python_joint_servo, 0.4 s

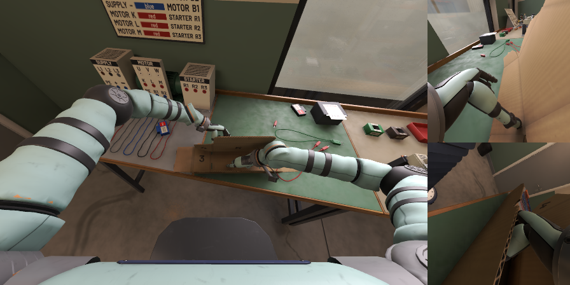R joints 43 56 -67 115 67 -42 -18, 392 -110 861, 34 0 -94, 0 100 0, 60, tips 12 -11 102, 14 89 103, 5 36 63. L joints 92 21 -125 60 6 44 106, 482 -43 902, -49 -30 -82, -52 86 0, 63, tips 15 13 102, 13 -89 104, 5 -37 63. Torso joints 311. Base. Head 0 50. Camera 98 -1 1432, 59 0 -80, 0 -100 0
right.servo_j([0.752, 0.984, -1.177, 2.010, 1.168, -0.741, -0.306])
right.gripper.move(0.060)
right.move_thumb(0.012, -0.011, 0.102)
right.move_index(0.014, 0.089, 0.103)
right.move_middle(0.005, 0.036, 0.063)
left.servo_j([1.611, 0.369, -2.179, 1.047, 0.109, 0.773, 1.851])
left.gripper.move(0.063)
left.move_thumb(0.015, 0.013, 0.102)
left.move_index(0.013, -0.089, 0.104)
left.move_middle(0.005, -0.037, 0.063)
torso.move(0.311)
base.move(0.000, 0.000, 0.000)
head.move(0.001, 0.874)

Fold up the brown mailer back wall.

right.servo_j([0.751, 0.975, -1.187, 1.985, 1.171, -0.735, -0.325])
right.gripper.move(0.046)
right.move_thumb(0.017, -0.006, 0.103)
right.move_index(0.016, 0.073, 0.107)
right.move_middle(0.005, 0.037, 0.064)
left.servo_j([1.579, 0.382, -2.149, 1.062, 0.125, 0.734, 1.821])
left.gripper.move(0.047)
left.move_thumb(0.007, 0.003, 0.104)
left.move_index(0.013, -0.088, 0.104)
torso.move(0.310)
